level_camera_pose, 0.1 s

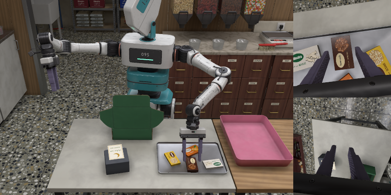R -474 707 1317, 13 95 -27, 4 27 96, 32. L 246 1024 1129, 1 93 -38, -100 0 -2, 68. Base. Camera 1072, 0 50 87, 100 -1 0
R381677579513595473504527596032 L561756532501593462400500498068 B500500500

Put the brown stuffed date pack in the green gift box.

L561760531501593462400500498065
